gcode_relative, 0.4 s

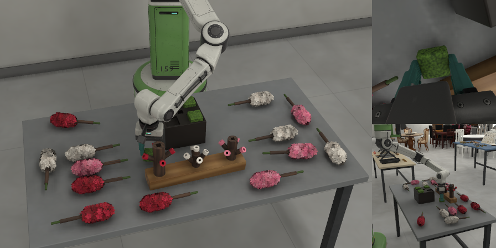R 812 -58 751, 0 0 -100, 7 100 0, 49. Base. Camera 2179 43 2005, -77 2 -63, 1 100 1

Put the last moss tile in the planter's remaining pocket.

G91 G1 X-18.8 Y7.3 Z82.5 A-1.2 B-0.1 C6.8 S46.6
